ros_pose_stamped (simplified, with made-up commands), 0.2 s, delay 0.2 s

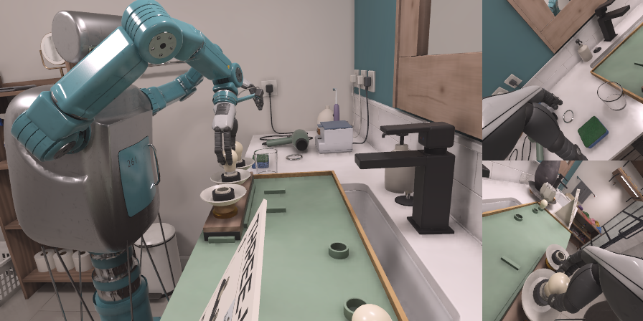R 425 -63 153, -1 0 -100, -13 -99 0, 37, tips 14 20 124, 24 71 126, 6 72 125. L 429 333 226, 0 0 -100, -100 0 0, 96, tips 15 12 123, 21 -106 124, 4 -106 125. Base. Camera 567 -836 368, -14 95 -28, 99 11 -9
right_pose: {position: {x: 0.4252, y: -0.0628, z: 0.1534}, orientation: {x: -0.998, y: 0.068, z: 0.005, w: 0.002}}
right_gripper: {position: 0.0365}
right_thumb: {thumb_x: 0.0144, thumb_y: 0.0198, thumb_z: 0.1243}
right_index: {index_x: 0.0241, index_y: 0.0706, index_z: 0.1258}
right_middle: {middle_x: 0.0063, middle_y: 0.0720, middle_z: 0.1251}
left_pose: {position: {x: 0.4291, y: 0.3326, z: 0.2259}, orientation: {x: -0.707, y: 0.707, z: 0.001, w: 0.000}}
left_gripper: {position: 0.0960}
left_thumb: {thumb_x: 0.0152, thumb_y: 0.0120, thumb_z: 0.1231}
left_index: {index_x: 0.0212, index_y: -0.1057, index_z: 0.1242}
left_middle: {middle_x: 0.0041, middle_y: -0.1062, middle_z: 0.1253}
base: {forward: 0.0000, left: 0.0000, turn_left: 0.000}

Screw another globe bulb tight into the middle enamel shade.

right_pose: {position: {x: 0.4253, y: -0.0617, z: 0.1542}, orientation: {x: -0.958, y: 0.286, z: 0.001, w: 0.001}}
right_gripper: {position: 0.0220}
right_thumb: {thumb_x: 0.0163, thumb_y: 0.0377, thumb_z: 0.1204}
right_index: {index_x: 0.0231, index_y: 0.0609, index_z: 0.1236}
right_middle: {middle_x: 0.0064, middle_y: 0.0645, middle_z: 0.1227}
left_pose: {position: {x: 0.4280, y: 0.3332, z: 0.2260}, orientation: {x: -0.707, y: 0.707, z: 0.000, w: 0.000}}
